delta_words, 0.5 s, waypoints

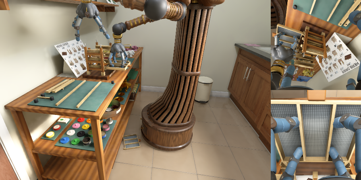R -142 400 1330, 0 100 0, -83 0 -56, 95, tips 0 -58 178, 58 3 178, 3 57 178, -57 -2 178. L -286 121 1061, -6 97 25, -54 18 -83, 180, tips 0 100 179, 146 0 157, 0 -99 179, -145 0 158. Base. Camera 1302, 0 44 90, 100 0 0

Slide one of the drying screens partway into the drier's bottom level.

R left 44 down 2 away 8 tipleft 2 close 15t500511498i485488496m489486496r513511497 L right 0 open 1t500500500i500500500m500500500r500500500
